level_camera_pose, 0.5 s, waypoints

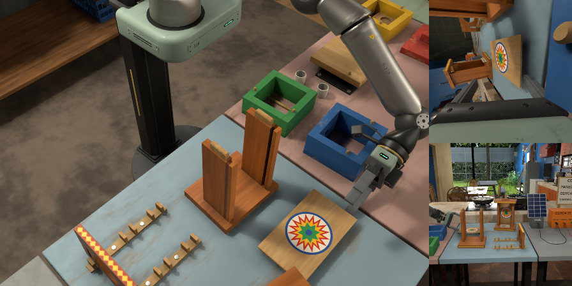R 291 767 461, -63 41 -66, 28 91 30, 103. Camera 831, 0 78 63, 100 0 0
R573692365437541434528591530103

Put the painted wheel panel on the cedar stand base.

R570690362437541434528591530063
